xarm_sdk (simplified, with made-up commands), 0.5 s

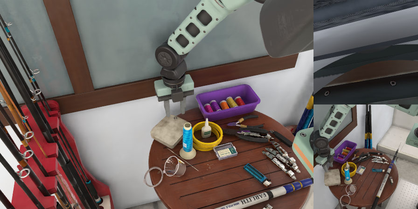R 688 224 46, 0 0 -100, 0 -100 0, 38. Camera 9 386 713, 73 -11 -67, -22 -97 -7
arm.set_servo_cartesian([688.0, 224.1, 46.3, 180.0, 0.2, 0.0])
arm.set_gripper_position(291)

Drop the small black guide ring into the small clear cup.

arm.set_servo_cartesian([687.1, 223.9, 46.4, 180.0, 0.1, 0.0])
arm.set_gripper_position(167)
